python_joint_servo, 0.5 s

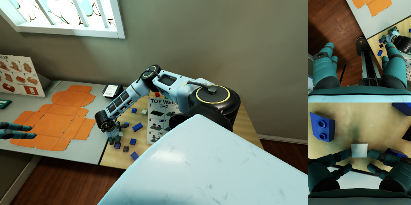R joints 69 26 -107 90 -111 65 112, 420 -85 778, -1 0 -100, -76 65 0, 32, tips 19 -23 109, 19 25 110, -19 25 109, -19 -25 109. L joints 111 42 -94 101 -72 97 -31, 458 153 1143, 0 0 -100, 0 -100 0, 112, tips 19 66 131, 19 -66 131, -19 -66 131, -19 66 131. Torso joints 749. Base. Head -52 54. Camera 100 -57 1440, 36 -46 -81, -79 -62 0
right.servo_j([1.207, 0.460, -1.871, 1.576, -1.930, 1.132, 1.955])
right.gripper.move(0.032)
right.move_thumb(0.019, -0.023, 0.109)
right.move_index(0.019, 0.025, 0.110)
right.move_middle(-0.019, 0.025, 0.109)
right.move_ring(-0.019, -0.025, 0.109)
left.servo_j([1.943, 0.731, -1.634, 1.756, -1.264, 1.702, -0.533])
left.gripper.move(0.112)
left.move_thumb(0.019, 0.066, 0.131)
left.move_index(0.019, -0.066, 0.131)
left.move_middle(-0.019, -0.066, 0.131)
left.move_ring(-0.019, 0.066, 0.131)
torso.move(0.749)
base.move(0.000, 0.000, 0.000)
head.move(-0.906, 0.942)

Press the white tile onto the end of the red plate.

right.servo_j([1.202, 0.459, -1.873, 1.571, -1.936, 1.125, 1.954])
right.gripper.move(0.022)
right.move_thumb(0.019, -0.020, 0.109)
right.move_index(0.019, 0.020, 0.109)
right.move_middle(-0.019, 0.016, 0.109)
right.move_ring(-0.019, -0.016, 0.109)
left.servo_j([1.943, 0.730, -1.634, 1.756, -1.264, 1.702, -0.534])
head.move(-0.904, 0.941)
